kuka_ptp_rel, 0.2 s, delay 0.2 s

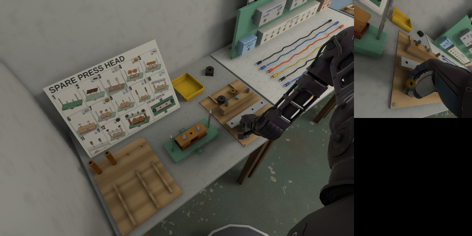R joints 7 85 -74 117 0 -63 141, 239 -430 16, 0 0 -100, 52 -85 0, 22, tips 13 21 105, 20 55 106, 5 56 105, -8 34 56, -18 33 50. Torso joints 760. Base. Camera 245 63 741, 30 -50 -81, -90 -44 -6

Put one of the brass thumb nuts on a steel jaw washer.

GRIP(4.8)
SET_thumb({thumb_x 1.2, thumb_y 9.1, thumb_z -2.7})
SET_index({index_x -0.4, index_y -3.8, index_z -0.8})
SET_middle({middle_x 0.0, middle_y -3.9, middle_z -0.8})
SET_ring({ring_x 0.0, ring_y 0.0, ring_z -1.1})
SET_little({little_x 0.9, little_y 0.0, little_z -1.4})
